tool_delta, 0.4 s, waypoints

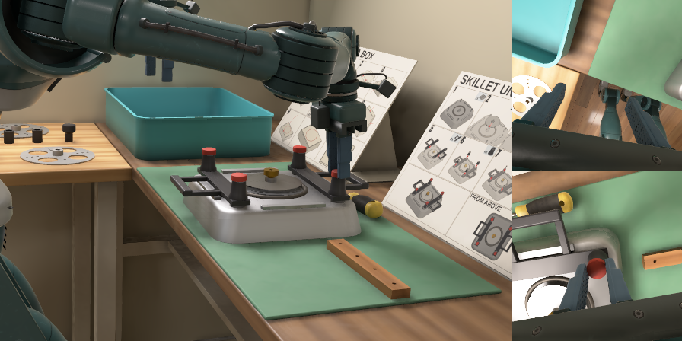R 161 326 1293, 10 99 5, 37 0 -93, 24. L -190 229 1635, 1 100 0, 48 0 -87, 80. Base. Camera 1241, 1 25 97, 100 -6 0

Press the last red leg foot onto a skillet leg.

R499500504500499500477 L501500501500500500500 B500500500
